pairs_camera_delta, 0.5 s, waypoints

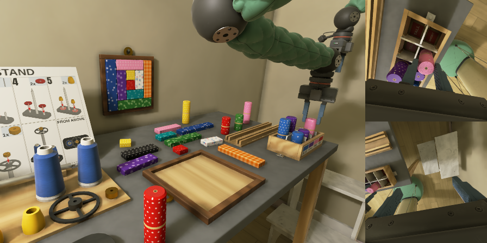R 669 -229 958, -5 96 29, 76 -15 63, 110. L 470 -7 789, -5 96 29, 78 22 -59, 35. Base. Camera 317, 5 -96 -29

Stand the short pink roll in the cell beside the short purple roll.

R: position x=+0 y=+0 z=+0 | L: position x=-1 y=+30 z=+10 rotation rx=-0.1 ry=+0.0 rz=+0.0 grip=+17 | base forward=+0 left=+0 turn_left=+0.0
